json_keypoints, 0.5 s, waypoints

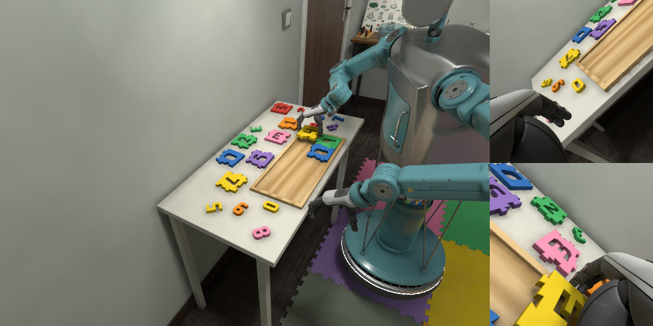R 413 -193 46, 2 1 -100, 87 -49 2, 82, tips 15 -1 124, 21 95 125, 4 96 125. L 409 381 104, 0 1 -100, -88 48 0, 96, tips 15 12 123, 21 -106 124, 4 -106 125. Base. Camera 577 973 766, 9 -79 -61, -100 -7 -7
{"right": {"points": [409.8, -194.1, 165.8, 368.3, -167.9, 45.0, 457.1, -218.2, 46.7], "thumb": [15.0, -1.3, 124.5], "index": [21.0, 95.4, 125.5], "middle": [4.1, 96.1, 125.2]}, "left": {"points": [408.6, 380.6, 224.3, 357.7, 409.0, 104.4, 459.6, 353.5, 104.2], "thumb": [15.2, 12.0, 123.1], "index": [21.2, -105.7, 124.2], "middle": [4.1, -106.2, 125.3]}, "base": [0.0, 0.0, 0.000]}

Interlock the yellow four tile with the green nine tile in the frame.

{"right": {"points": [409.4, -194.6, 153.9, 375.3, -170.8, 33.2, 450.8, -213.9, 34.7], "thumb": [14.9, 2.1, 125.1], "index": [21.0, 94.5, 125.8], "middle": [4.1, 95.0, 125.2]}, "left": {"points": [408.6, 380.3, 224.6, 357.8, 408.7, 104.8, 459.7, 353.3, 104.5]}, "base": [0.2, 0.2, 0.000]}
